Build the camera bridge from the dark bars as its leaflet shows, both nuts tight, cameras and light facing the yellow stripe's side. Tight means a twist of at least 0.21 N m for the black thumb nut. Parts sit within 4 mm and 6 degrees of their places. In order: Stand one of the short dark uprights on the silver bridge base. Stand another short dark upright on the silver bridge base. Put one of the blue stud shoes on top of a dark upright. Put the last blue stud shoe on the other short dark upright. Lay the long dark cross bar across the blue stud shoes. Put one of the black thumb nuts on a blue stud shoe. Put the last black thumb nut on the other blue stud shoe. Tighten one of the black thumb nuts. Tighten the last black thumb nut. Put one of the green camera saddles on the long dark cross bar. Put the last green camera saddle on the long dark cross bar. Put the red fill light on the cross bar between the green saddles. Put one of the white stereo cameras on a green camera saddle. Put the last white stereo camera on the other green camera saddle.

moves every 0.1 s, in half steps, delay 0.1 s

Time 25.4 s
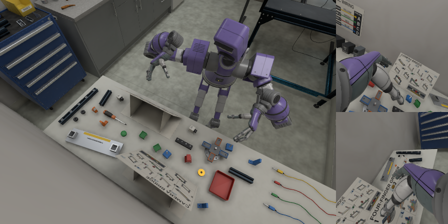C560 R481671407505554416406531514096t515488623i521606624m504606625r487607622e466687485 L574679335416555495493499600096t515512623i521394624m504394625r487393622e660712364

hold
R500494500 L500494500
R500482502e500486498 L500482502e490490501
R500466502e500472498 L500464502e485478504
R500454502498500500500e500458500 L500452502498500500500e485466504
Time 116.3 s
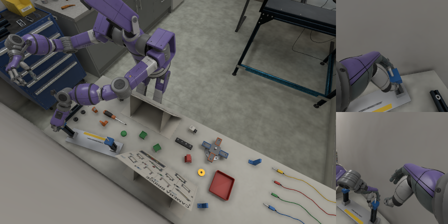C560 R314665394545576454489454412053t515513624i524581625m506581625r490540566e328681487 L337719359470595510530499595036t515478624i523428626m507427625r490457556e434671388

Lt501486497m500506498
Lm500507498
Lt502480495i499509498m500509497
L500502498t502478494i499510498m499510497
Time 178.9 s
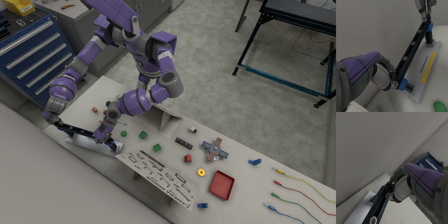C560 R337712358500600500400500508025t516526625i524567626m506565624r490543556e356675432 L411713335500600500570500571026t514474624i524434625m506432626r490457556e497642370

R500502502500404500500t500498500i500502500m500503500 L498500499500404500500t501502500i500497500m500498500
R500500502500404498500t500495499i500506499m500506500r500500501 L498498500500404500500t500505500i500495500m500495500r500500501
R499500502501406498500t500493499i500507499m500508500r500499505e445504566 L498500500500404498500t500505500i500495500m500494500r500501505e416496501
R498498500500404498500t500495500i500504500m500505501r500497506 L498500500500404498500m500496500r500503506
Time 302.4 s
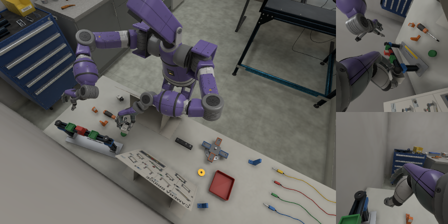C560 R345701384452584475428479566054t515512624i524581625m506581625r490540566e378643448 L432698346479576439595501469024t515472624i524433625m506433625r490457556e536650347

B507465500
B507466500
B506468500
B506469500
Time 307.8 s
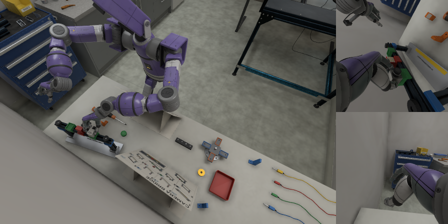C560 R313701394452584475428479566054t515512624i524581625m506581625r490540566e345643459 L392707341480578441595500469029t514475624i523431625m506431625r490457556e496653358

Lt500502500i500498500m500498500
Lt500506500i500494500m500494500r500501502
Lt501506500r500501505
Lt501504500i500497500m500497500r500501505
Lr500501506
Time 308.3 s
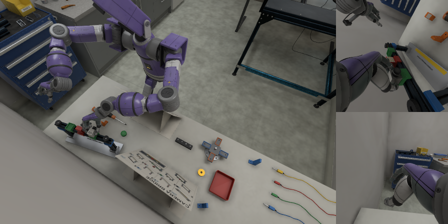C560 R313701394452584475428479566054t515512624i524581625m506581625r490540566e345643459 L392707341480578441595500469039t514480624i523426625m506426625r490458559e496653358

Lr500501505
Lr500501504
hold
Lr500500501
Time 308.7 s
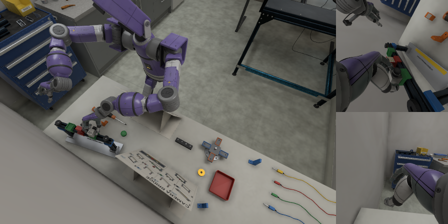C560 R313701394452584475428479566054t515512624i524581625m506581625r490540566e345643459 L392707341480578441595500469040t515481624i523426625m506426625r490460566e496653358

Lr500500501
R502500501t500501500i500499500m500499500 L500498500t500503500i500497500m500497500
R509500504501506498500 L502494501
R523500509501512496500 L503488503
R544500518502522493500 L504478507
R565502529503532489500e513492470 L509468512500498500500t500503500i500497500m500497500
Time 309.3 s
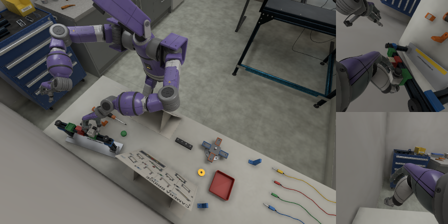C560 R318701397453586480434480573052t515513624i524580625m506580625r490540566e346643457 L392704342480578441595500469045t515484624i523423625m506423625r490460566e497652358

R581506535504540484500e520478464 L523462511500492500500t500504500i500496500m500496500
R595508540506548482500e526468458 L540464504500484500500
R600514544504552483500e522478465 L562470492500474500500
R598522545503552481500e512498476 L580486483502466500500
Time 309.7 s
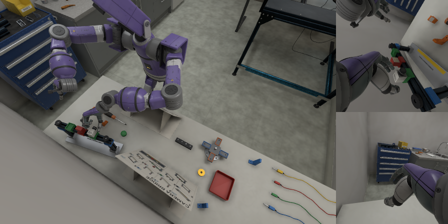C560 R335703405458591495455484588052t515513624i524580625m506580625r490540566e350639450 L399697343485578439597500477053t515487624i523420625m506419625r490460566e504649358

R596526544501550479500e505508486 L589492477500458500500
R596532545499550480500 L598502473500454500500
R592536545496550483500 L600508470500454500500e558502510
R590542543496548483500 L600514470500456498500
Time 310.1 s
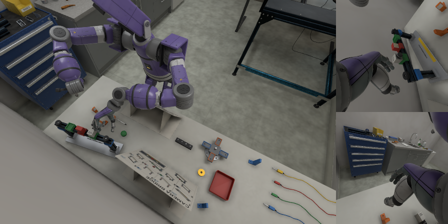C560 R359710416473596508493490599052t515513624i524580625m506580625r490540566e350642448 L423697337507579439599501513053t515488624i523419625m506419625r490460566e518649360

R590548543494546483500 L598518471500456498500
R590554543492548484500 L600528470501454498500
R588556544492548484500 L598532471500454500500
R586558544490546484500 L594534472500456500500e543514514
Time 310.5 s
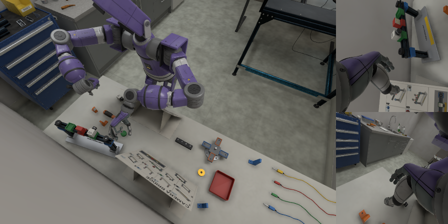C560 R376720424485598509522494597052t515513624i524580625m506580625r490540566e347649452 L443701331525579443591501541053t515488624i523419625m506419625r490460566e529653363

R585562542488544486500 L584534474500462498500e532510512
R580562539489542488500 L567528479500470498500e525510510
R571558535489538488500 L545522484500478498500
R557550531491530490500e491528523 L529514491500486498500
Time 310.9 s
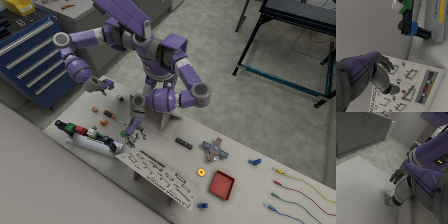C560 R396735433496600503553499585052t515513624i524580625m506580625r490540566e344657458 L461708326539578452577501564053t515488624i523419625m506419625r490460566e535655365

R541538523494522493500 L514506497
R526524514495514495500
R514510505
R504502501500502498500
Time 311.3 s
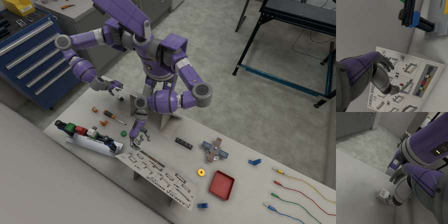C560 R403740437500600500562500578052t515513624i524580625m506580625r490540566e344660460 L463709326541578453575501566053t515488624i523419625m506419625r490460566e535656366

hold
hold
R500508500t500503500i500499500m500498500
R500516500t501512499i500494500m500494499r500500499
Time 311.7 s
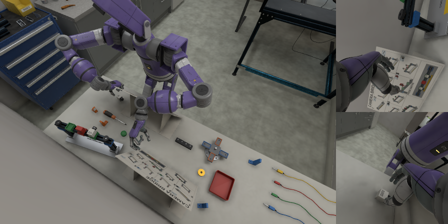C560 R403741437500600500563500578051t515514624i524580625m506580625r490540566e344661460 L463709326541578453575500566053t515488624i523419625m506419625r490460566e535656366

R500528500t500503500i500498500m500498500r501500500
R500538500t501512498i499493499m500493498r500500498
R500544500t500496500i500501500m500501500r500500501
R498546500
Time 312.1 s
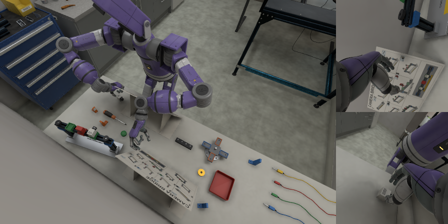C560 R403747437500600501563499578036t516523623i523574625m506574624r490540565e344665458 L463709326541578453575500566053t515488624i523419625m506419625r490460566e535656365

R500538500
R500530500
R500518500
R500510500
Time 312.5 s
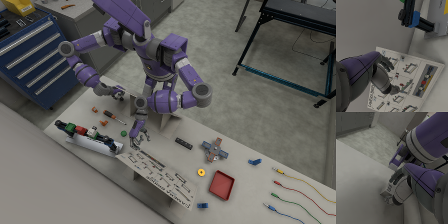C560 R403755437500600501563499578045t515517624i524577625m506577625r490540566e345669457 L463709326541578453575500566053t515488624i523419625m506419625r490460566e535656365

R500504500
R500502500
Rt500502500i500497500m500498500
Rt500508500i500492500m500492500
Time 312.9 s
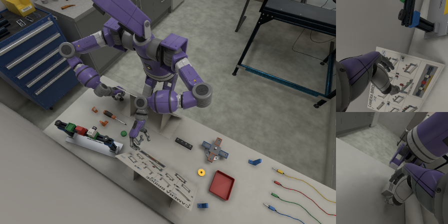C560 R403756437500600500563500578045t515517624i524577625m506577625r490540566e345669457 L463709326541578453575500566053t515488624i523419625m506419625r490460566e535656365

Rt500512500i500488500m500489500
Rt500507500i500493500m500493500
Rt500509499i499495499m500496499r500500499
Rt502523493i498489497m499490496r500500497
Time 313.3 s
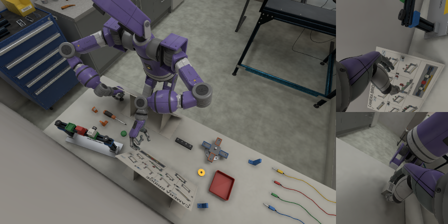C560 R403756437500600500563500578028t515525624i524568626m506568625r490540566e345669457 L463709326541578453575500566053t515488624i523419625m506419625r490460566e535656365

Rt504537483i498482493m499483492
Rt505538483i498480493m499482492r500500497
Rt504538482i498478492m499480491r500500497
R500494500t504537483
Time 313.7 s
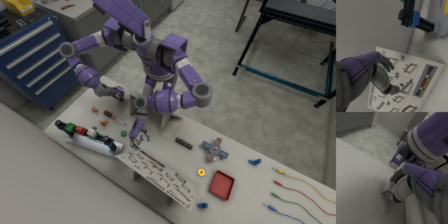C560 R403756436500600500563500578024t516529624i524567625m506567625r490540563e345669457 L463709326541578453575500566053t515488624i523419625m506419625r490460566e535656365

R500486500t504535484i497479493m499481492r500500497
R500476500t503531487i497482494m500483493
R500468500t503528489i498484495m500486495r500501497e495476505
R500462500t502526490i499485495m500487495
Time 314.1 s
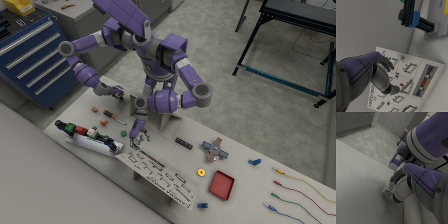C560 R403751437500600500563500578024t515528624i523567625m506567625r490540559e345666458 L463709326541578453575500566053t515488624i523419625m506419625r490460566e535656366

R500462500t502524491i498486496r500501498
R500472500t502523492i498487496m499488495r500501498
R500482500t502522493i498488497m499489496
R500492500m500489496r500501499
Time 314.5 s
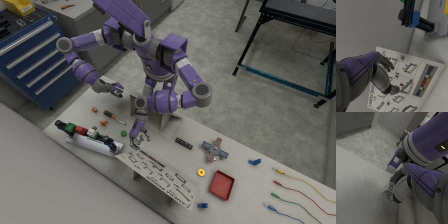C560 R403745437500600500563500578024t515528624i523567625m506567625r490542556e344663459 L463709326541578453575500566053t515488624i523419625m506419625r490460566e535656366

Rr500501499
hold
Rt502524492i499487496m499488496
hold
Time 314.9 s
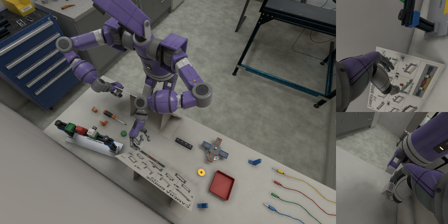C560 R403745437500600500563500578025t515527624i523567625m507567625r490543555e344662459 L463709326541578453575500566053t515488624i523419625m506419625r490460566e535656366

Rt503526491i499486496
R497496495500498500500
R491490488500494500500
R478480472500488500500t502525491i498487496
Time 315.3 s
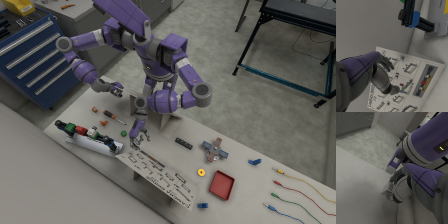C560 R402744436500600500562500579024t515527624i524567625m506567625r490543555e344662459 L463709326541578453575500566053t515488624i523419625m506419625r490460566e535656366

R465468451500480500500
R452456434500470500500t502524492
R445448423500464502500
R441444416500460502500e524464448
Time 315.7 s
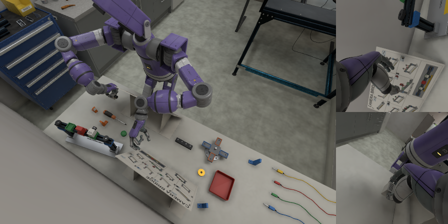C560 R392735422500600500544499590024t515527624i524567625m506567625r490543555e347657452 L463709326541578453575500566053t515488624i523419625m506419625r490460566e535656366

R441442414500458500500e529466445
R441444414500456500500e532468448
R442446412499454502500
R444446411499452502500e545464441
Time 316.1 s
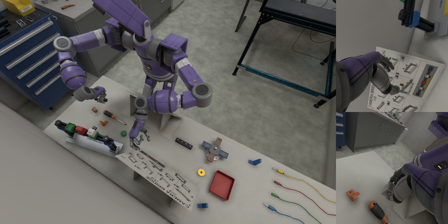C560 R381724406501600501517499599024t515527624i524567625m506567625r490543555e354650440 L463709326541578453575501566053t515488624i523419625m506419625r490460566e535655366

R444446409499448502500e552458439
R447448413499446502500e558454444
R450448418499444504500e555464451
R456452425499444504500e546476463
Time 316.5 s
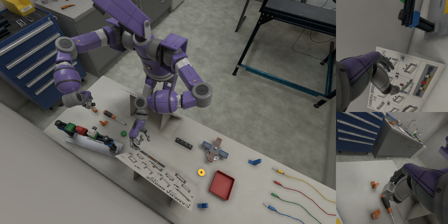C560 R368711385500600501473499596024t515527624i524567625m506567625r490543555e365642429 L463709326541578453575500566053t515488624i523419625m506419625r490460566e535655366

R462456433499442502500e535482475
R465458437499440502500e530480482
R472462439499440502500
R475470436499438502500
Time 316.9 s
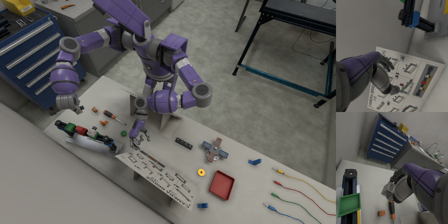C560 R361703373500600501439499580024t515527624i524567625m506567625r490543555e372638424 L463709326541578453575500566053t515488624i523419625m506419625r490460566e535656366

R479480433497438503500
R483492434497442503500
R488502437499450502500
R491508449499462502500
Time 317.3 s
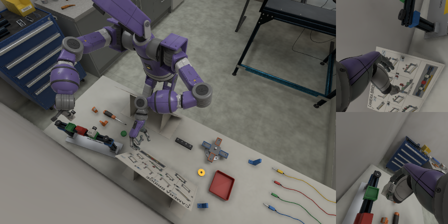C560 R357699357499600500410499543024t515527624i524567625m506567625r490543555e377638420 L463709326541578453575500566053t515488624i523419625m506419625r490460566e535656365

R492510461499474502500
R496508476498484500500
hold
hold
